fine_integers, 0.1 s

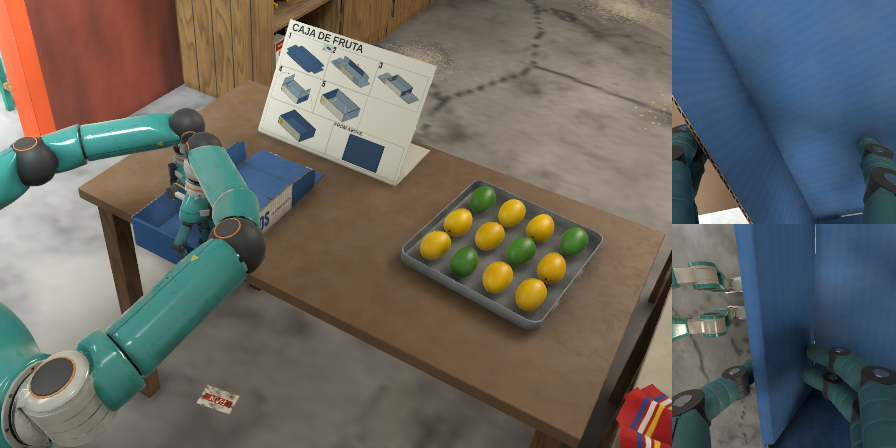R 550 -49 844, -23 0 -97, 97 1 -23, 36, tips 0 -27 144, 12 28 147, -12 24 147. L 687 86 832, 10 18 -98, -48 -85 -21, 126, tips 0 76 146, 12 -74 147, -12 -74 147. Base. Camera -225 -820 1839, 66 38 -64, 53 -85 5
55007,-4934,84383,-20876,-21015,2409,3609,0,-2718,14428,1151,2829,14739,-1152,2373,14711,68724,8557,83249,-28445,7390,-833,12610,0,7613,14554,1151,-7367,14651,-1152,-7390,14656,0,0,0

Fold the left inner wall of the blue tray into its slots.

55079,-4931,83903,-20622,-20845,2827,3418,0,-2687,14473,1152,2729,14746,-1151,2151,14684,68785,8969,81918,-27882,7277,-836,11760,0,6330,14958,1152,-7379,14624,-1152,-7394,14652,5,-2,1
